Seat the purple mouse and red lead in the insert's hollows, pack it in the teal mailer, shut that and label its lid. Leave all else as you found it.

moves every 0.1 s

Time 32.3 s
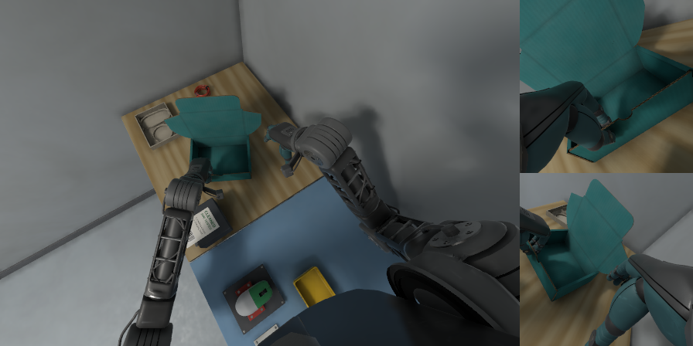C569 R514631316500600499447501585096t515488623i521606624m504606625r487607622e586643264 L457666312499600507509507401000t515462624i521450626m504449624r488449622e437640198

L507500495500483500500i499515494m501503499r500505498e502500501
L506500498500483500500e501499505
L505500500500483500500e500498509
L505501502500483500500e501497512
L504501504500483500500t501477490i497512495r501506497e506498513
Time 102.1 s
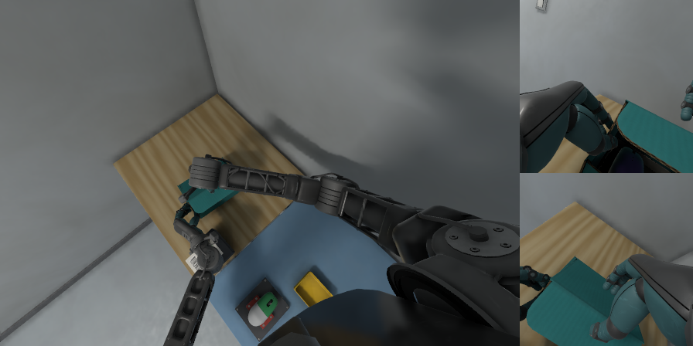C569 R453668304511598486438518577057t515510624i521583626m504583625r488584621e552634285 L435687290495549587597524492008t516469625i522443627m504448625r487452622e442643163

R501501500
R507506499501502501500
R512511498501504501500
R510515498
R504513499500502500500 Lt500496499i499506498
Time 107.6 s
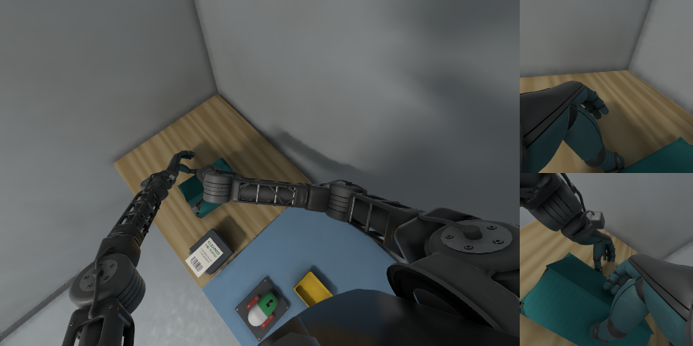C569 R456676304501600498441502581058t515510624i521583626m504584625r488584621e560637282 L431699341563571532545500410070t515496624i521411625m504411625r487410621e426613233

R500513501512500509500
R499513502511500508500
R498514504509500506500t500503500
R497514505507500505500
R498509504t500505500 Lt500501500
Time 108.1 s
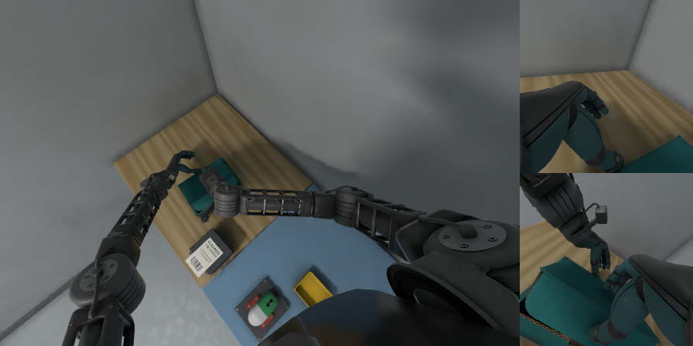C569 R455682306490599513442484580062t515506624i521583626m504584625r488584621e566639278 L431699341563571532545500410068t515494625i521411625m504411625r487410621e426613233

R499504502t501506500 Lt500502500
R499501502501500501500t501507500 Lt500503500
Rt501508500
R500501501t501509500 Lt500504499
Rt501509500 Lt501504499
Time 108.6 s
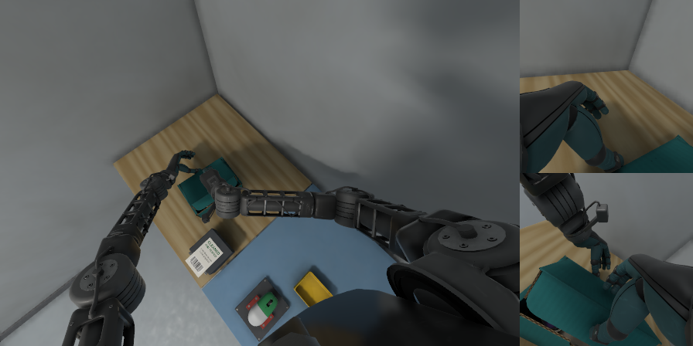C569 R455683306489598514442483579060t515508624i521583626m504584625r488584621e566640278 L431699341563571532544500410068t515494625i521411625m504411625r487410621e426613233

R499501502501500500500t501509500
R497504505504500503500t501509500
R496507507507499505500t501509500e504500500 Lt501506500
R499512504510499507500t501510500e507501497
R502514500511500508500
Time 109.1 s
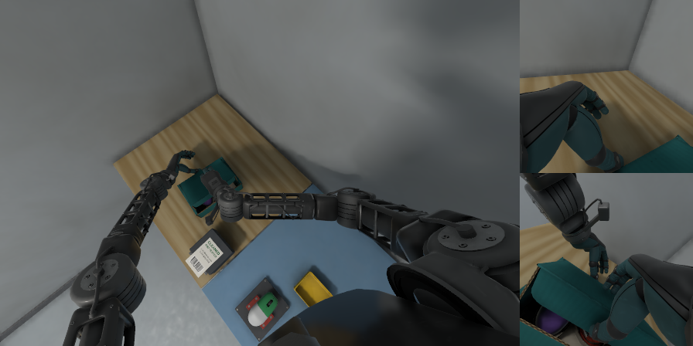C569 R454686308482596524443471576058t515510624i521583626m504584625r488584621e568640278 L431699341563571532544500410069t514495625i521411625m504411625r487410621e427613233

R504514495511500508500 Lt501506499
R505512494509500507500t500507500 Lt502506499
R504509496506500504500m500499500
Rt500504500
R500502500t500503500m500498500
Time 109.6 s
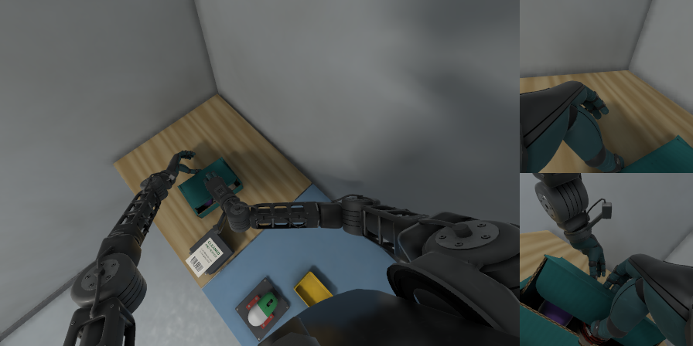C569 R455689306475591534445458573056t515514624i521585626m504585625r488584621e571642273 L431699341563571532544500410070t514496624i521411625m504411625r487410621e427613233

Rt500502500m500497500
R501502499t500502500i500497499
R503504497501500501500t500501500
R505506494502499502500t500495500i499503500m500503500r500506500 Lt503504500
R506505493499499499500t500487500i499510500m500510500r500511500 Lt502502500
R504503494495499496500t500486500i499511500m500511500
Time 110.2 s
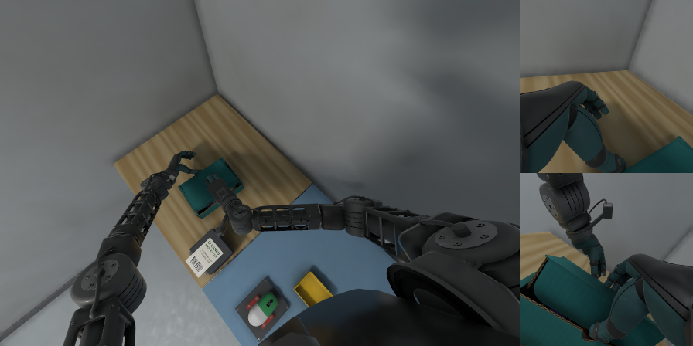C569 R457690304474590534445457572064t515509625i521589625m504589625r488589621e573642272 L431699341563570532544500410073t516499624i521411625m504411625r487410621e427613233

R503501496491500493500t500486500i500509500m500509500 Lt500499500
R503501497487500491500t500488499i501503500m500502500 Lt499497500
R502501497485500489500i501499501 Lt499497500
R502501497485500489500t499494499i500497500m500498500e489496511 Lt499497500
R502504496487500490500t499498500m500499500r500497500
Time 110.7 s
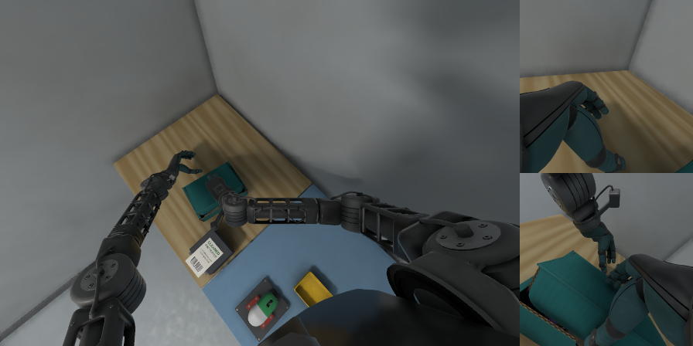C569 R458691302489598514440482578089t516493624i521597625m503598625r488594621e570641276 L431699341563571532545500410071t516497624i521411625m504411625r487410621e427613233

R502507496488500491500t499511502i500494501m501496501r500496500
R502508495490500492500t500513502i500494501r500501500
R502507496493500495500t500512501i500494501r500498500
R502509497495499497500t500512501i500494501m501493500
R502510497t500512501i500493501
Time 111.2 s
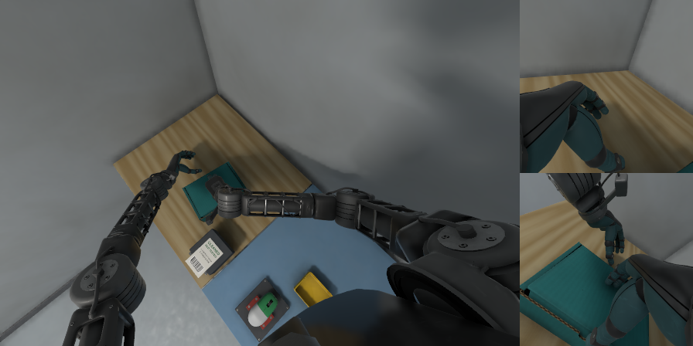C569 R459692301498600502439497579085t515498625i520595625m503601625r488591621e567640277 L431699341563571532545500410070t515496624i521411625m504411625r487410621e426613233

R502510497t500513501i500492501m501491501
R501507498498500498500t500510501i500494501
Rt500505500i500495501m500495501r500505500
Rt500505499i500495500m500495500
R503504498t500498499i501498500m500497500 L500498499
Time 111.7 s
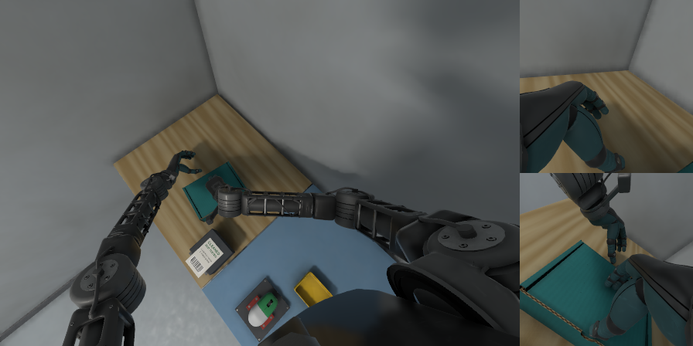C569 R459693301498600501439498579065t515512626i520591626m504594625r488594621e566640277 L431699341563571532545500410070t515496624i521411625m504411625r487410621e426613233

R503494498t500495499i501500499m500498500 L500486499
R502483498t500487499i501504499m500501500 L498474496500501501500t500493500i500506500m500506500r500507500
R499474500 L490470485502505503500t500487500i500512500m500512500r500513500
R498477501 L487477481503507504500t500487500i500512500m500512500r500512500
Ri500501500 L492490486t499488500i500512500m500512500r500512500
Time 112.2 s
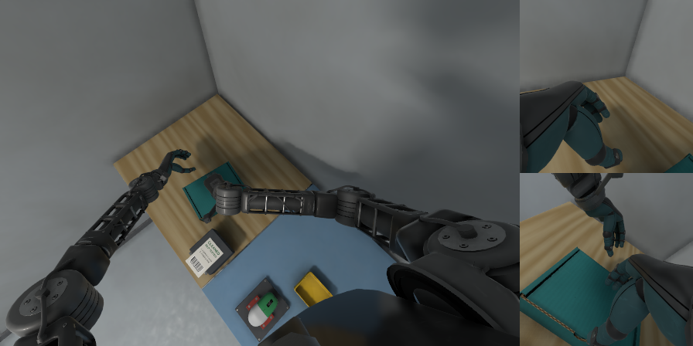C569 R459685301499600500439500579078t515501624i521594625m504594625r488595621e567639279 L428688336562572530540504408050t515486624i521421625m504421625r487421621e410605225

R501498499 Lt500490500i500507500m500507500r500505500
L502500501i500505500m500505500r500505500
R500500500 Lt500498500i500504500m500504500r500504500
Lt500502500i500501500m500501500
R500500500 Lt500498500i500503500m500502500
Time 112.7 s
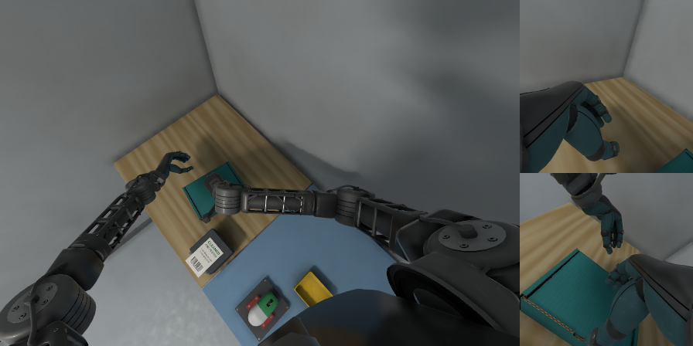C569 R460684300500600500439500579079t515500624i521594625m504594625r488595621e566639279 L428688335562572530539504408033t515477624i521430625m504429625r487430621e408604224

L500499497501501501500t499500500i500501500
L496497486502505504500t500496500i500503500
L492495473504509506500t500499500i501500500
L489492463506513508500i500499500
L489491457507515510500i500499500
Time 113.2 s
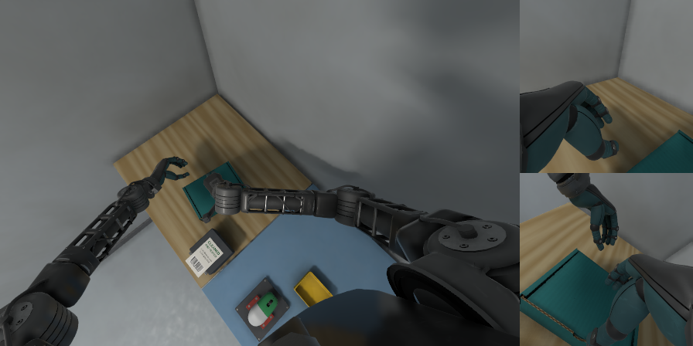C569 R460684300500600500439500579079t515500624i521594625m504594625r488595621e566639279 L425686325560576527527512405029t515475624i521431625m504430625r487430621e401603215

L489490455507515511500
L489491453508515511500
L490492450509515510500
L492493446510514509500
L494493444511512509500
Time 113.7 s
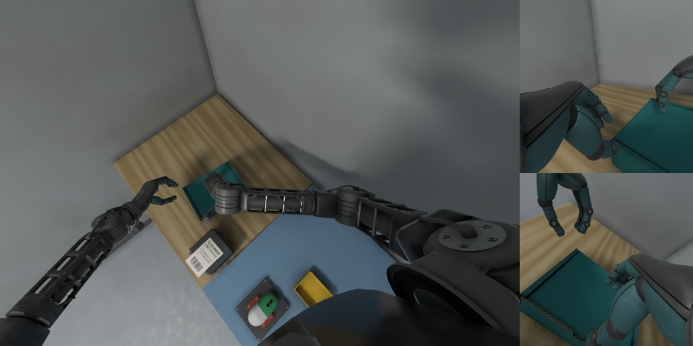C569 R460684300500600500439500579079t515500624i521594625m504594625r488595621e566639279 L419681300551583525498530405030t515475624i521431625m504430625r487430621e391600191

L495494443512511509500
L497496443513510508500
L500498443514510506500
L503501442515509505500
L505504442516509504500
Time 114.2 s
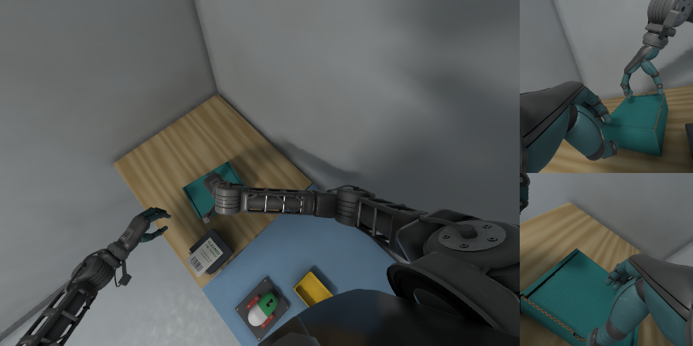C569 R460684300500600500439500579079t515500624i521594625m504594625r488595621e566639279 L418679271544582536477550416030t515475624i521431625m504430625r487430621e391599163

L508507443517509504500
L511509445518509502500
L516511448517509500500
L521513452517510499500
L525513457516511499500
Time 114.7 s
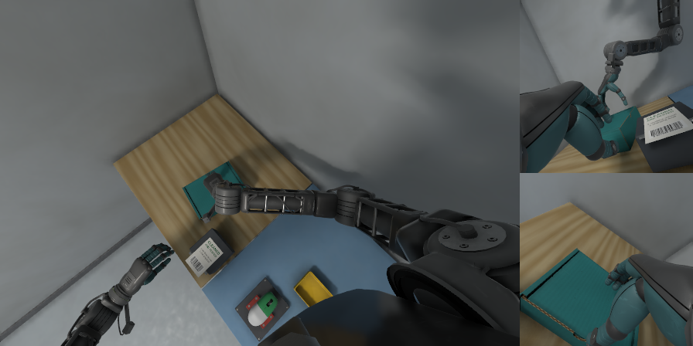C569 R460684300500600500439500579079t515500624i521594625m504594625r488595621e566639279 L425684243549569553463571440030t515475624i521431625m504430625r487430621e395600149

L526513463514511498500
L523512470511509497500
L517509478509507498500
L509505489
L503501497501502500500
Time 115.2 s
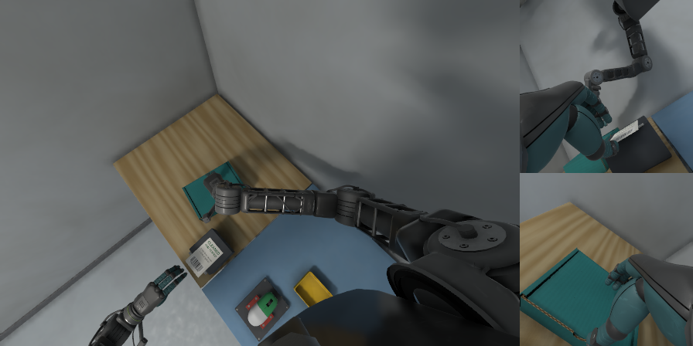C569 R460684300500600500439500579079t515500624i521594625m504594625r488595621e566639279 L435688230558557557459582460030t515475624i521431625m504430625r487430621e399606148

hold
hold
L503506504
L506511507
L509513510
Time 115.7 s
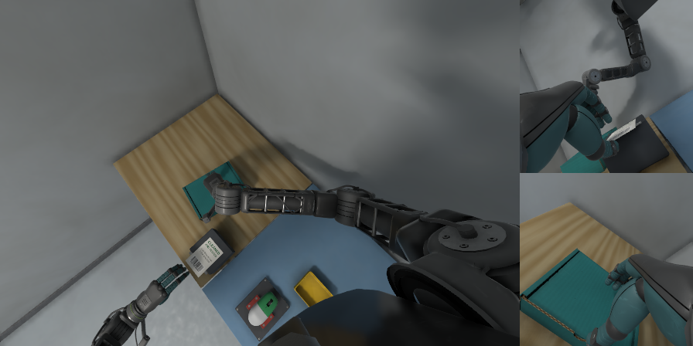C569 R460684300500600500439500579079t515500624i521594625m504594625r488595621e566639279 L436690231559557557459582460030t515475624i521431625m504430625r487430621e400608149

L509510509
L508506509
L508504508
L509502509
L509501508
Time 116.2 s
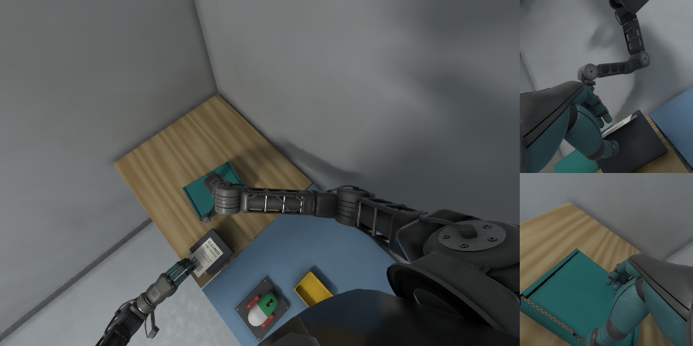C569 R460684300500600500439500579079t515500624i521594625m504594625r488595621e566639279 L441693236559557557459582460030t515475624i521431625m504430625r487430621e402613152

L506500505
hold
hold
Lt500496500i500505500m500505500r500505500
hold
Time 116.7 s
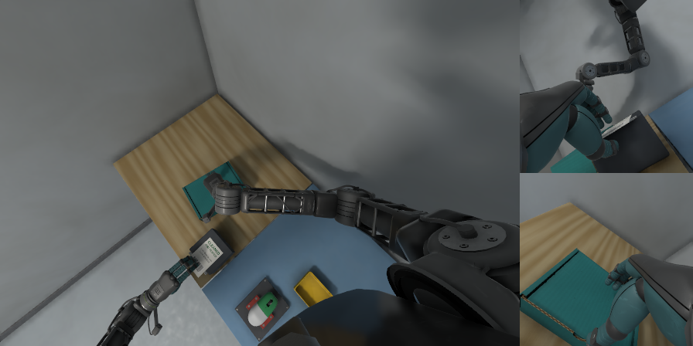C569 R460684300500600500439500579079t515500624i521594625m504594625r488595621e566639279 L442693237559557557459582460026t515474624i521433626m504433625r487432621e402613152

Lt500496500i500505500m500505500
Lt500496500i500505500m500505500r500505500
Lt500496500i500505500m500505500
Lt500496500i500505500m500505500r500505500
Lt500496500i500506500m500505500r500505500
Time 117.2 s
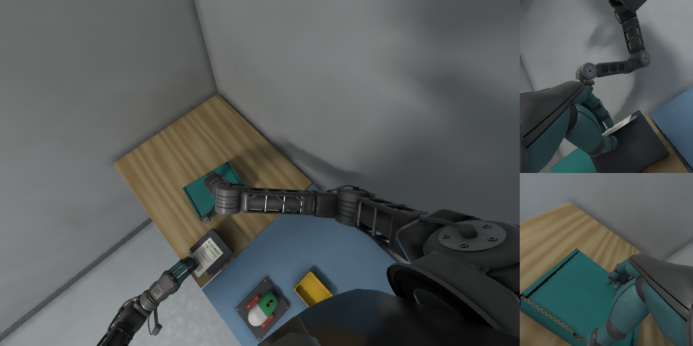C569 R460684300500600500439500579079t515500624i521594625m504594625r488595621e566639279 L442693237559557557459582460012t515468624i521440626m504440625r487439621e402613152

Lt500496500i500506500m500505500r500505500
Lt500496500i500506500m500505500r500505500
Lt500496500i500506500m500505500r500505500
Lt500496500i500504500m500505500r500505500
Lt500497499i500503499m500501499r500507500
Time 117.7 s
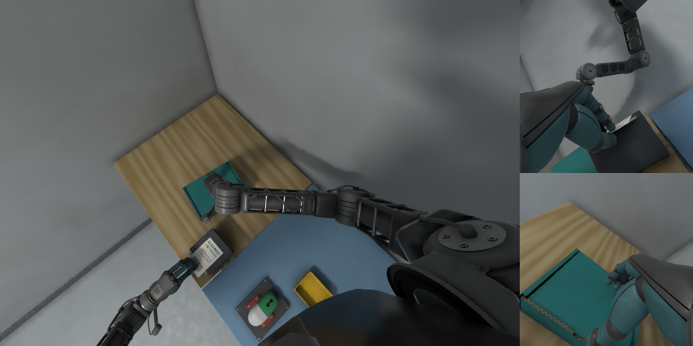C569 R460684300500600500439500579079t515500624i521594625m504594625r488595621e566639279 L442693237559557557459582460003t515465625i521446626m504446626r487447622e402613152

Lt501490496i499506497m500503498
L500501501t501484494i499509496m501504497
Lt501483494i499510496r501503499
Lm500505498r501505498
Li499510496
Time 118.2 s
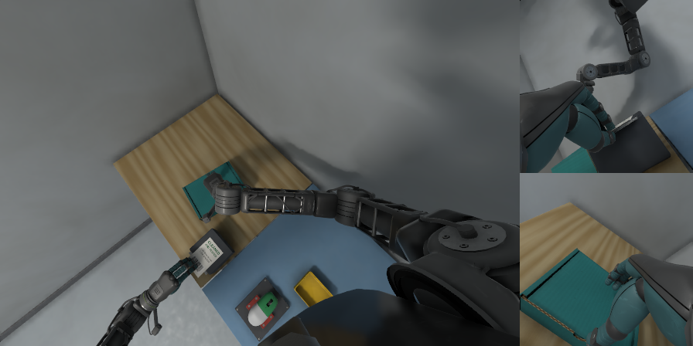C569 R460684300500600500439500579079t515500624i521594625m504594625r488595621e566639279 L442693237559557557459582461000t516461623i521447626m504446625r487449622e402613152

hold
hold
Re499504492
R500500500e498509478
Re496513467
Re494513463
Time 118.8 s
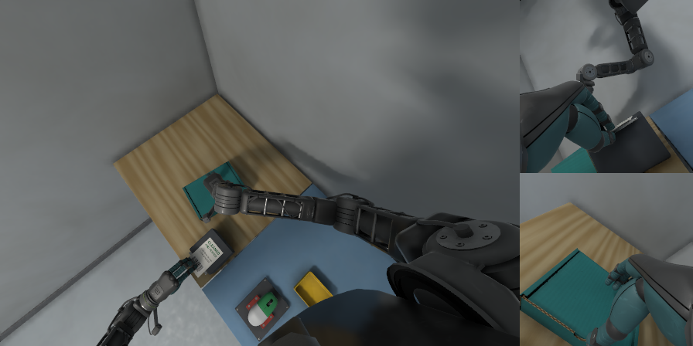C569 R459684300500600500439500579079t515500624i521594625m504594625r488595621e565642271 L442693237559557557459582461000t515461623i520448625m503446625r487449622e402613152

R501501500e492511462 Lt501487495r502506497
Re491508463
hold
R500500500
hold
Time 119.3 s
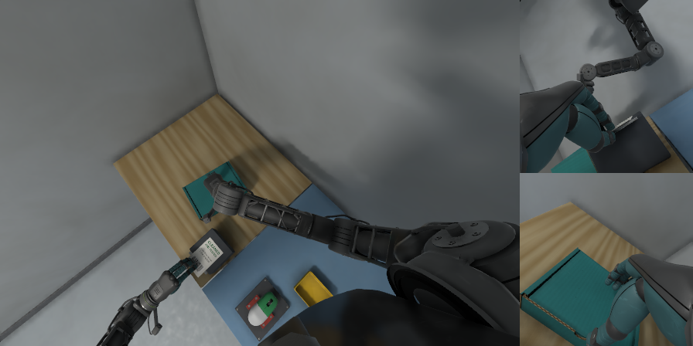C569 R460684300500600500439500579079t515500624i521594625m504594625r488595621e562646258 L442693237559557557459582461000t516461623i520448625m503447625r488450622e402613152

hold
R506497509500501500500t500508500i500492500m500492500r500492500e506499509 L500496500
R513495519500502500500t500513500i500487500m500488500r500487500e513496521 L500490500
R520493529500503500500t500513500i500487500m500488500r500487500e518494528 L500486501
R522493531500503500500t500512500i500487500m500488500r500488500e518494523 L499483500
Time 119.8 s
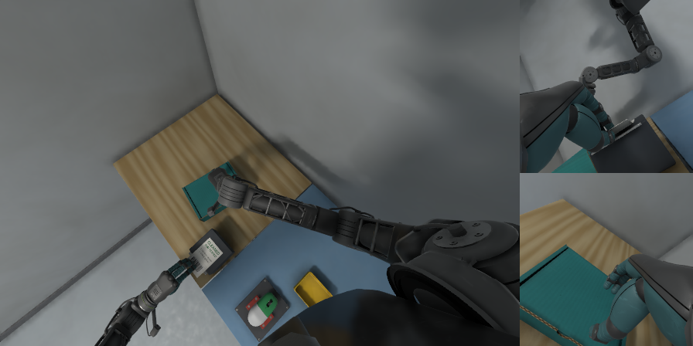C569 R464683307500600500441500581057t515511624i521583625m504583625r488584621e567644265 L443689237559557557458582461000t515460623i520449625m504448625r488453621e401610151

R523493532500503500500t500511500i500488500m500488500r500488500 L499479499i500509496r500501500
R521493529500503500500t500510500i500495500m500490500r500490500 L499473499m501504498r499499501
R518494525t500502500i500495500m500495500r500495500 L500466501
R514495520500502500500t500502500m500498500r500498500 L501460504
R508498511i500499500 L502462514500501500500
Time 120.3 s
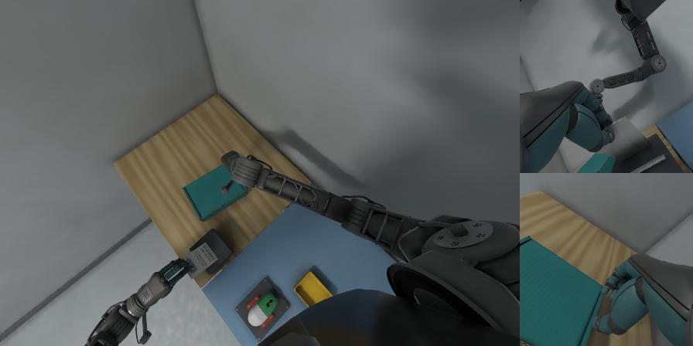C569 R474680321500600500444500583036t515520624i521572625m504571625r488572621e573642271 L442674238559558557458582460000t516459623i521449625m504448625r488453621e396599146

Rt500508499i500496500m500498500 L504470526500502499500
Rt500503500i500498500m500499500 L506483538501503499500
Rt500510498i500493499m500497499 L507494544501503499500
R500500500t499498500i500501500m500501500 L507500548500503500500
L507502548500503500500
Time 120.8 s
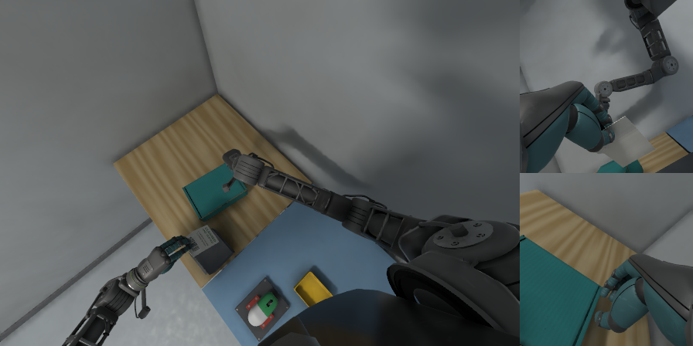C569 R475679322500600500445500583024t515529623i521566625m504569624r488571621e574642271 L445666256562557554457582462000t516459623i521449625m504448625r488453621e396604154

L506502548500503500500
L507502547500503500500
L507502548500503500500e503515543
L507502547500503500500e505513545
L506501548500503501500
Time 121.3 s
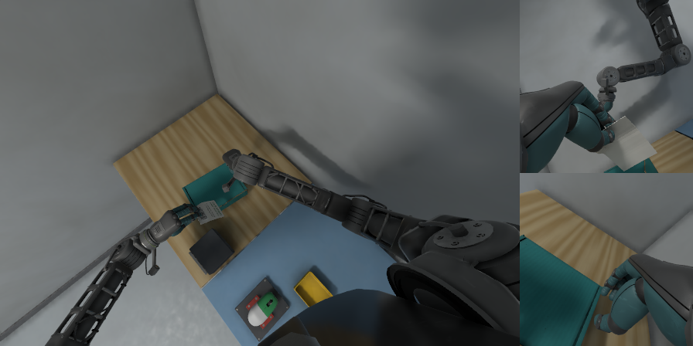C569 R475679322500600500445500583031t515524624i521570625m504571625r488571621e574642271 L449667281565557550455582465000t516459623i521449625m504448625r488453621e398614176

L506502547500503501500
L507502547500503500500
L507502545500503500500
L506502540500503500500
L504501531
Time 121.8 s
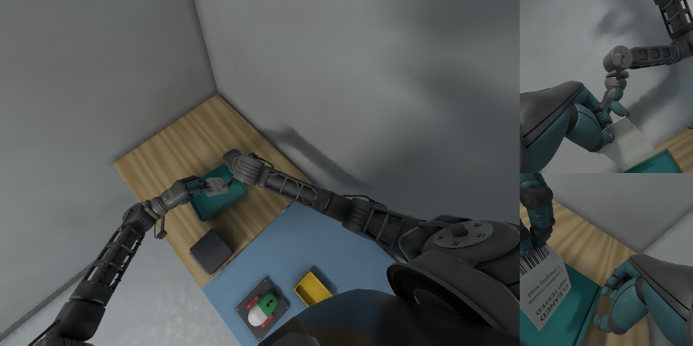C569 R475679322500600500445500583031t515524624i521570625m504571625r488571621e574642271 L453668304568557546453582468000t516459623i521449625m504448625r488453621e405619200

R500500500 L502500518500501501500
hold
Lt501490497r500501500
hold
hold
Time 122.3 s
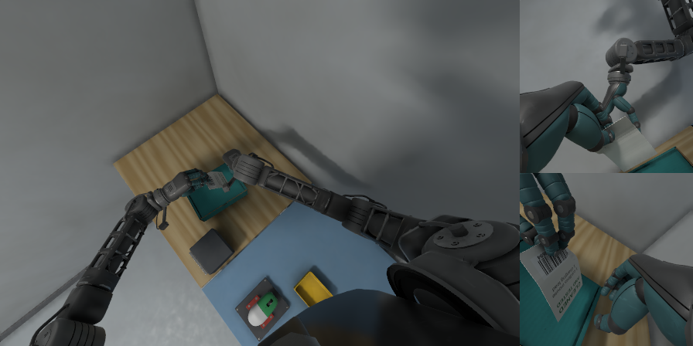C569 R475679322500600500445500583031t515524624i521570625m504571625r488571621e574642271 L453668309568557545452582469000t516459623i521449625m504448625r488454621e407618205

hold
L499509500
R499501499 L499517499
R494504495 L499520498
R487508491 L496519497
